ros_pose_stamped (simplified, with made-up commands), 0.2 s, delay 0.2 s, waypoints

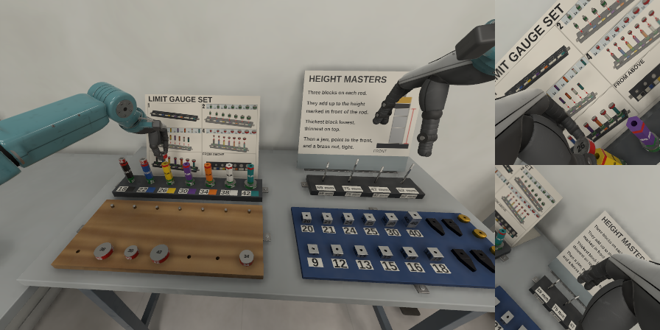R 481 -291 303, 0 0 -100, 100 0 0, 96, tips 15 -12 123, 21 106 124, 4 106 125. L 709 238 127, 0 0 -100, -99 10 0, 11, tips 15 -29 124, 16 -64 125, 6 -44 63. Base. Camera 174 -4 463, 81 -4 -59, -5 -100 0
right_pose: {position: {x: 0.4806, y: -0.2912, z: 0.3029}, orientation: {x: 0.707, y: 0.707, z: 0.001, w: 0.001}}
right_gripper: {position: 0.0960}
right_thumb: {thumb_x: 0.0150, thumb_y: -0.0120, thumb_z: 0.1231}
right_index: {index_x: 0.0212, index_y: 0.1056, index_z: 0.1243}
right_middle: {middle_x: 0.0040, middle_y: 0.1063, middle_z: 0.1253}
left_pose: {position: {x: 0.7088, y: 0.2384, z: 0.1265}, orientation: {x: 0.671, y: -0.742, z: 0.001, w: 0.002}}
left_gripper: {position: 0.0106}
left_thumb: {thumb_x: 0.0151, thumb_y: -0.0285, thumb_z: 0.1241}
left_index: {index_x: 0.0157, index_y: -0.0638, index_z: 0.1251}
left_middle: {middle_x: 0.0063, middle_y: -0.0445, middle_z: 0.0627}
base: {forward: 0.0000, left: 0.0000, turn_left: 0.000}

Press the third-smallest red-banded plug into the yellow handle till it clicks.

right_pose: {position: {x: 0.4799, y: -0.2911, z: 0.3039}, orientation: {x: 0.707, y: 0.707, z: 0.000, w: 0.000}}
left_pose: {position: {x: 0.7077, y: 0.2386, z: 0.1241}, orientation: {x: 0.671, y: -0.741, z: 0.002, w: 0.000}}
left_gripper: {position: 0.0000}
left_thumb: {thumb_x: 0.0168, thumb_y: -0.0415, thumb_z: 0.1204}
left_index: {index_x: 0.0172, index_y: -0.0524, index_z: 0.1218}
left_middle: {middle_x: 0.0063, middle_y: -0.0446, middle_z: 0.0628}
base: {forward: -0.0005, left: 0.0001, turn_left: 0.000}
